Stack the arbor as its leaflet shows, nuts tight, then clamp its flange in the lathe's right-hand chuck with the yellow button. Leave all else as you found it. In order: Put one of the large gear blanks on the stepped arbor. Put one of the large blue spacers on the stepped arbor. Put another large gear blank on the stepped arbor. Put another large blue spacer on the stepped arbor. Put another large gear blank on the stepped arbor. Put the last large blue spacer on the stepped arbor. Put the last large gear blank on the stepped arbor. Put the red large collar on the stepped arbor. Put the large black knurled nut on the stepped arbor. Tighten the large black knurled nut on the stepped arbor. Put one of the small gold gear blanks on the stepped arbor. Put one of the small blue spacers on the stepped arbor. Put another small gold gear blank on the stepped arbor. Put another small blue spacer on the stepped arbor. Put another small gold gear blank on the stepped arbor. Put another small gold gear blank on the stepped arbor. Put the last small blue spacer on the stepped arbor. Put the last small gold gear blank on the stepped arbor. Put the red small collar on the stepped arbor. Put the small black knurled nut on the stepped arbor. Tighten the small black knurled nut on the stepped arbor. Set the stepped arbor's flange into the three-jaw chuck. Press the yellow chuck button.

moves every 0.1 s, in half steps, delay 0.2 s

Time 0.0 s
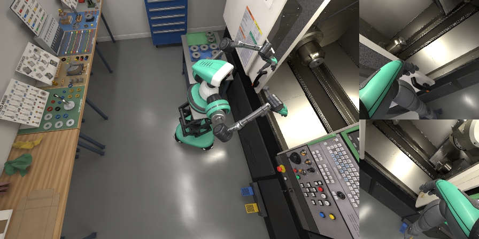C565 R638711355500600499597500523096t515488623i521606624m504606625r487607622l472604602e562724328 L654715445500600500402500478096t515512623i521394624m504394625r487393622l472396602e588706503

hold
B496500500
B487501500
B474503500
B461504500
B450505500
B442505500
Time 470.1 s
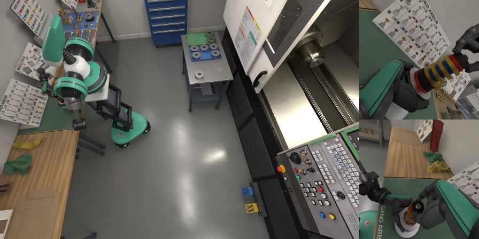C565 R198789451531594486461500408015t513526623i516568626m506545563r490543556l478542551e233738552 L197818454457501590590491542060t514487624i521412625m505412625r487408621l472412609e289777368

R500500504500514500500
R500500504500508500500
hold
Rt509529489i506468487
R500500500500500500500 Li500518500m499507500r501507500l501500500
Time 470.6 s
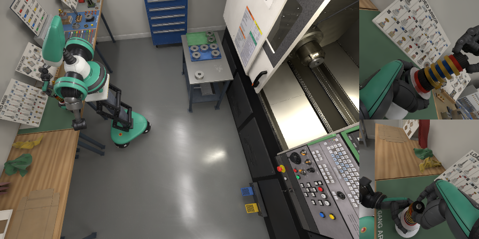C565 R198789451529594482448499415015t514526623i515568625m506545563r490543556l478542551e234738555 L197818454458501591590491542060t514487624i521412625m505412625r487408621l472412609e289777368

hold
R500498502
R500498504
hold
Rt504517496i503482495
Rt500502500i500498500
Rt500499500i500501500
Rt500498500i500501500
Rt500498499i500501499 Lt505468493i500519500
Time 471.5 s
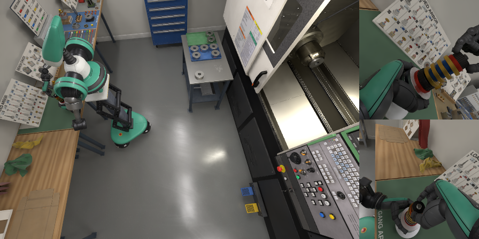C565 R198789450530594481448499414016t515526624i515568626m506545563r490543556l478542551e234738555 L197818454457501591590491542060t514487624i521412625m504411625r488408621l472412609e289777368

Rt500497500i500501500
Rt500493500i500506499m500499504r500499502l500499501
Rt500488501i500513500m500498507r500498506l501498505
Rt500488501i500514500m500499509r500499505l500499503
Ri500508500r500499503l501498505
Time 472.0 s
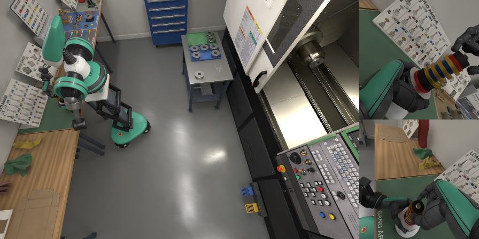C565 R198789451529594481448499415022t515522624i515573626m506544563r490543556l478542551e234738555 L197818454457501591590491542060t514487624i521412625m504411625r488408621l472412609e289777368

Rm500501505r500498504l500499504
Rt500498500
R500498500m500500502
R500496502r500500502l501500501
R498490504502502502500l501500501
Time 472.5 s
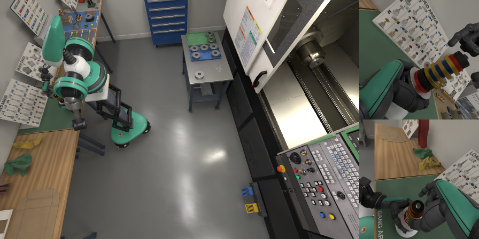C565 R198789451529594481448499415039t515510624i515585625m506544573r490540563l478539557e234738555 L197818454457501590590491542060t514487624i521412625m504411625r488408621l472412609e289777368

R500480504
R500468500r500501501
R502458500
R501452494498500500500
R501446480494498503500
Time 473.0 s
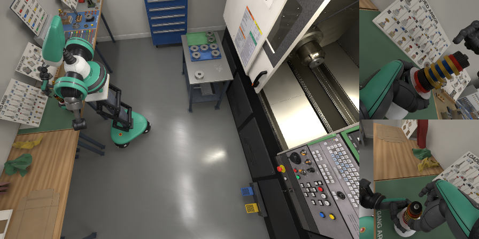C565 R197786451528594482447500415040t515509624i515585625m506543574r490539565l479539559e234736556 L197818454457501590590491542060t514487624i521412625m504411625r488408621l472412609e289777368

R499436462489496509500 L500492500
R499418447482494512500 L500476500
R495400441478496515500e480482481 L500456500
R493388443472500517500e484480486 L500436496502498502500t505468493i501517500m500508499r500506501
R490382450470504516500e487482488 L503422492503498504500
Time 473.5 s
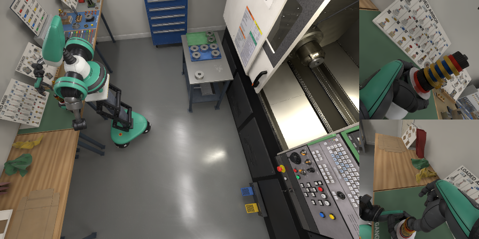C565 R197772446525594477449493415040t515509624i515585625m506543574r490540566l479539559e232734554 L197818454458502591590491542060t513486624i520412625m504411625r488408621l472412609e290777367

R486384466468506514500e493484495 L510418483505498505500
R480392483466510512500 L513418473511500507500
R471398504467516510500 L519426460519498510500t508468493r500505500
R463406522467520508500 L525436449523498511500
R459414541467524506500 L530442441529498514500
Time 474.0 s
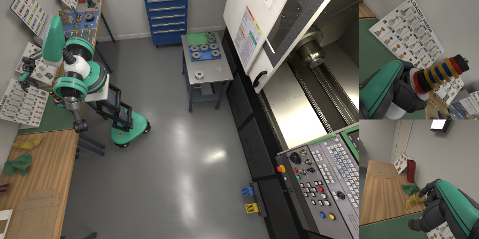C565 R192741432511587451449462422040t515509624i515585625m506543574r490540566l479539559e229729551 L198802450456496590590490543060t509486624i519412625m503411625r488408622l471410609e295774361

R452426559468528502500 L532446436530498516500
R448440578468532498500 L535448434532498516500
R446458594468534496500 L535446434532498516500
R444476612469538492500e563494560 L535446434532498516500
R444496626471540488500e571488561 L535446434532498516500
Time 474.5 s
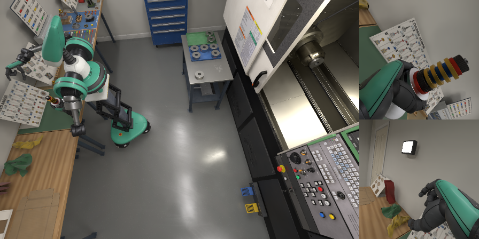C565 R181721441495571430438443446040t515509624i515585625m506543574r490540566l479539559e236728560 L205790435456472585590490543060t508486623i519412625m503412625r488407621l471410608e299766350

R448518641472542484500 L533446434532498516500
R458538644476542481500 L532448438532498516500
R471554637480540479500 L527450445528496516500e506480485
R480560628482536480500 L526454451525498513500e505482489
R490554599486528482500 L519462464519498510500e503486490
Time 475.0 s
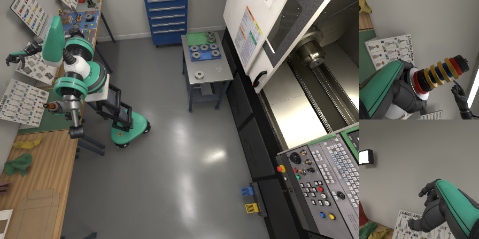C565 R164719475472551419419442491040t515509624i515585625m506543574r490540566l479539559e255726576 L214777415460441570590489542060t508486623i519412625m503412625r488408621l471410608e303759344

R498538564491518489500 L513470477513498508500e500492496
R503530539495512491500e525490509 L507480489507500505500e498496498
R504526535497512494500 L505480491505500505500e500496498
R504524535497510494500 L505482491505500505500e500496498
R505524537497510494500 L507480491506498503500e500494496
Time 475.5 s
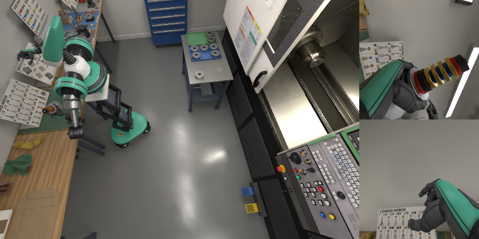C565 R161730496461547421413453515040t515509624i515585625m506543574r490540566l479539559e268724582 L219771406464428560590489542059t509486623i519412625m503412625r488408621l471410608e304756342

R505522537497510494500 L507480493504498502500e500492496
R508524535497510494500 L507480493504500502500e500494496
R506522535497510494500 L507480491505500505500e500494496
R506524535497510494500 L507480491505500505500e500496498
R505524539495512493500 L507478491505500505500e500494498
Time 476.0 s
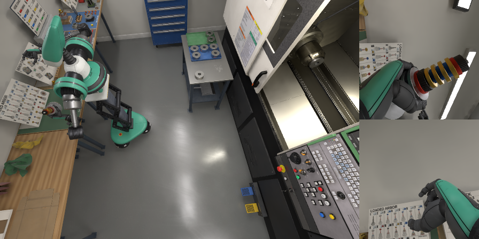C565 R161737505456547423412459525040t515509624i515585625m506543574r490540566l479539559e273722583 L220769402466424556590490542059t509486623i519412625m503412625r488408621l471410608e305754341

R518550563494518487500e549546498 L510470481511500505500e501490494
R533580593491528479500e575564493 L516464470517498508500e503486490
R543598610489532474500e588560489 L521458462519498510500e505482491
R558610616490536470500 L526452455523498511500e505478489
R577626623490540467500 L529446443529498514500e506472487
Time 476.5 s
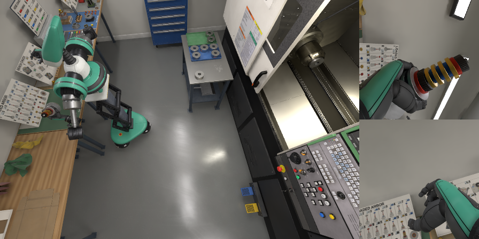C565 R163749519451548427413470539040t515509624i515585625m506543574r490540566l479539559e284731583 L222765396469418548590490541059t509485623i520411625m503412625r488408621l471410608e305753340

R583622607490536467500 L532444436532496516500e506470485
R573594580493528475500e579532468 L533440434532496516500r500506500e506468485
R547558546496518483500e550532472 L532440436532498516500r500505500e506466485
R520526519e522520485 L530438435532498516500e506462487
Re502502496 L530440437532498516500r500505500e502460486
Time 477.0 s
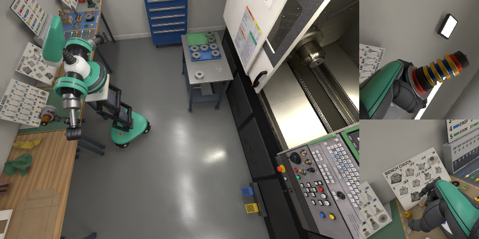C565 R180777546444556439425496566040t515509624i515585625m506543574r490540566l479539559e308741578 L230754380478406525590490542053t512483623i520413625m503418625r488411621l472409608e308746337

L528442439532498516500e499444480
R502500502 L525450449527498513500
L519458462519498510500
L512472481511498505500
hold
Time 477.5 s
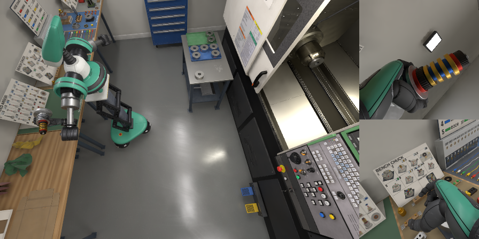C565 R182781549444558441427499568040t515509624i515585625m506543574r490540566l479539559e311743576 L238743362491400498591491540053t514483623i520413625m504418625r488414621l472409608e309735332

hold
hold
hold
L502484502
hold
R503500504
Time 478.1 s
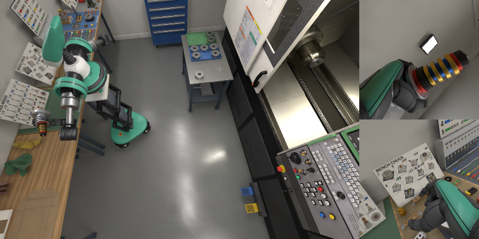C565 R182781549444558441427499568040t515509624i515585625m506543574r490540566l479539559e311743576 L239741359492400494591491541053t514483623i520413625m504418625r488414621l472409608e309733332

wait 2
R501498504
hold
E500496
E500477
E500445
E500411
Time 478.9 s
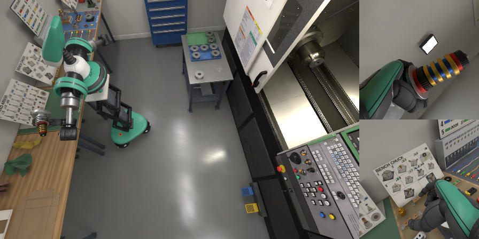C565 R182780549444558441427499568040t515509624i515585625m506543574r490540566l479539559e311743576 L240741359492400494591491541053t514483623i520413625m504418625r488414621l472409608e309733332

E500386
E500381
E500395
E500427
hold
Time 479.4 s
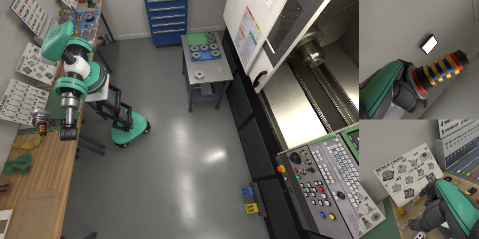C565 R182780549444558441427499568040t515509624i515585625m506543574r490540566l479539559e311743576 L240741359492400494591491541053t514483623i520413625m504418625r488414621l472409608e309733332

hold
hold
hold
hold
hold
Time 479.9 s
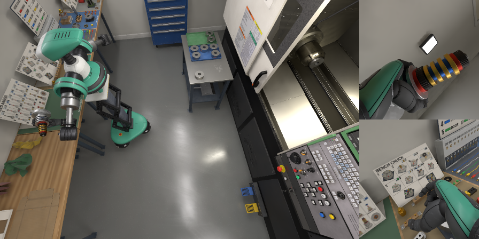C565 R182780549444558441427499568040t515509624i515585625m506543574r490540566l479539559e311743576 L240741359492400494591491541053t514483623i520413625m504418625r488414621l472409608e309733332

hold
B500503503
B501509509
B502517516
B502526524
B502534532
B502541540
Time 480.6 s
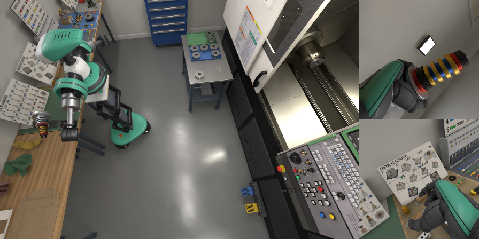C565 R180781541446557438425500566040t515509624i515585625m506543574r490540566l479539559e308743573 L243741354493400494589491544053t514483623i520413625m504418625r488414621l472409608e312733329

B503547545
B503552550
B503556554
B502559557
L504486501501500503500 B503560558
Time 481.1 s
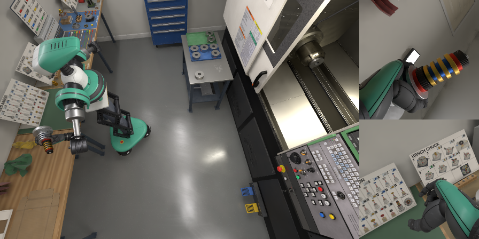C565 R171781503455558432416499555040t515509624i515585625m506543574r490540566l479539559e294743551 L259741326494400493583491555053t514483623i520413625m504418625r488414621l472409608e333733310

B503560558
B503560558
B502558555
B503554552
L500484507502500501500 B503549547
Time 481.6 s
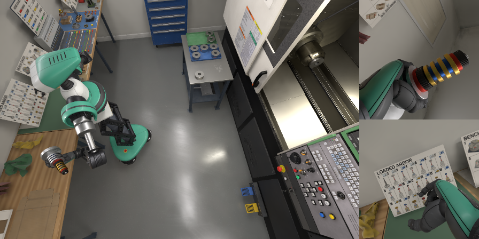C565 R169781445470558424407499537040t515509624i515585625m506543574r490540566l479539559e279743518 L292742290496400491570491571053t514483623i520413625m504418625r488414621l472409608e366733290

B503543542
B502536535
L497482510 B502529528
B502521520
B501512512
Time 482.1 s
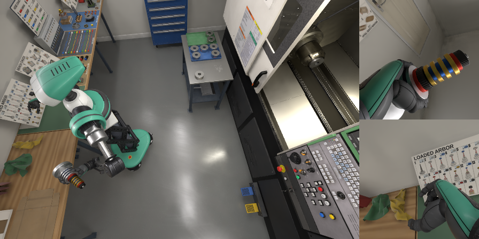C565 R176780397483558420402499520040t515509624i515585625m506543574r490540566l479539559e272743490 L324742265497401490556490582053t514483623i520413625m504418625r488414621l472409608e395733279

hold
B500501501
hold
B500502501
B500503502
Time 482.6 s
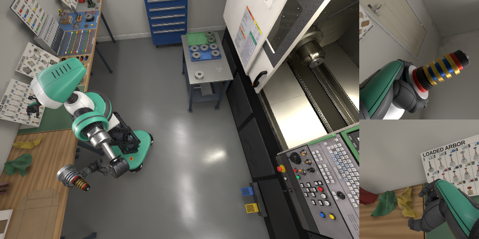C565 R178781390485558420401499517040t515509624i515585625m506543574r490540566l479539559e271743483 L330741262497401490554490584053t514483623i520413625m504418625r488414621l472409608e403733277

B500504503
B500503504
B501504504
B501505505
B501506505
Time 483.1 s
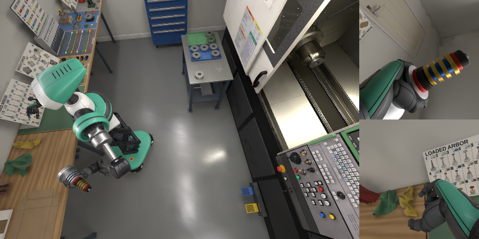C565 R179780387486558419401499516040t515509624i515585625m506543574r490540566l479539559e271743481 L332742260498401490553490584053t514483623i520413625m504418625r488414621l472409608e404733277

B500506506
B500506506
B500507507
B501508508
B501509508
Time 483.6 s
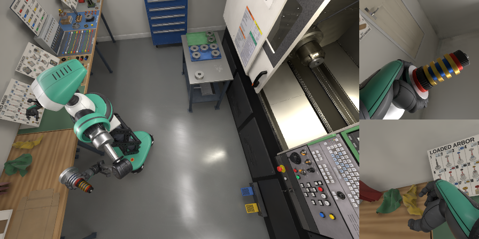C565 R180781382488558419401499514040t515509624i515585625m506543574r490540566l479539559e271743478 L335742259498401490551490585053t514483623i520413625m504418625r488414621l472409608e408733276

B501509508
B501509509
B501509509
B501510509
B501510510
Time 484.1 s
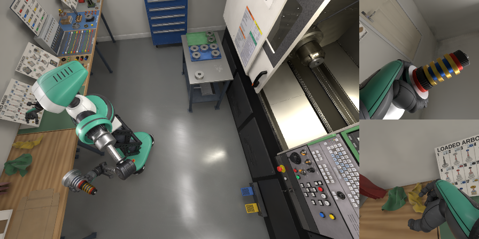C565 R183780373490558419401499511040t515509624i515585625m506543574r490540566l479539559e270743473 L342742255498401490548490587053t514483623i520413625m504418625r488414621l472409608e413733275

B501510511
B501511511
B501512510
B501511510
B501511511
